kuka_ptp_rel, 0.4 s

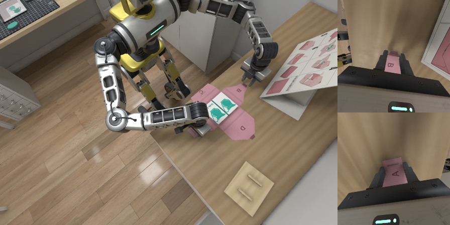R joints 78 33 -78 87 -100 96 145, 494 -152 12, 0 0 -100, -100 4 0, 50. L joints 75 37 -67 84 -104 102 131, 510 208 32, 0 0 -100, 100 -4 0, 33. Torso joints 311. Base. Camera 610 -349 759, -33 21 -92, 69 72 -8

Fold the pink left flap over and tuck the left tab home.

R: PTP_REL {A1 -0.01, A2 -0.04, A3 -0.01, A4 -0.08, A5 -0.01, A6 -0.01, A7 -0.03}
R: GRIP(45.1)
L: PTP_REL {A1 -1.82, A2 0.02, A3 -0.75, A4 -0.34, A5 -1.20, A6 -2.12, A7 -0.36}
L: GRIP(29.7)
